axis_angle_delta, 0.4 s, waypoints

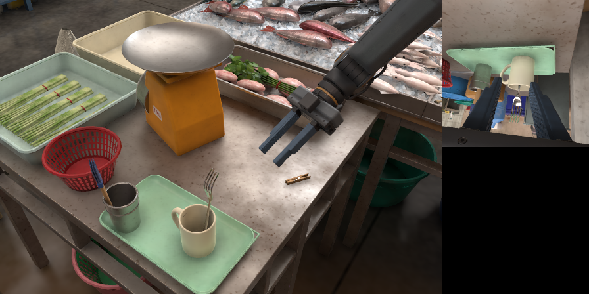R 420 343 158, -34 74 -58, -91 -41 0, 42. Camera -222 556 752, 75 -11 -65, -14 -99 0

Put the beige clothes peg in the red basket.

position: 3.5 -6.4 -4.9; rotation: -0.84 -0.30 -0.46 16.1
